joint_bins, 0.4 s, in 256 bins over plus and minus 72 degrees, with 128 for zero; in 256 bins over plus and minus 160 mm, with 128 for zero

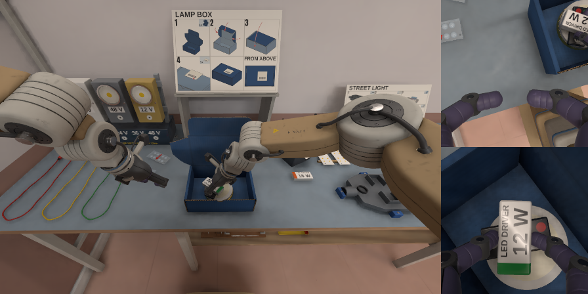R joints 96 -3 -119 75 -40 -1 -150, 474 27 851, 26 33 -91, 79 -61 0, 30, tips 0 -24 145, 0 23 146. L joints 126 30 -122 127 -58 -4 -101, 398 200 972, 33 -9 -94, -25 -97 0, 24, tips 0 21 130, 0 -20 131. Torso joints 492. Base. Head 0 41. Camera 107 1 1369, 75 0 -66, 0 -100 0

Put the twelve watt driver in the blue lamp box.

128 129 128 130 128 127 128 31 128 128 128 128 128 128 128 128 128 128 128 128 128 49 128 128 128 128 128 128 128 128 128 128 128 128
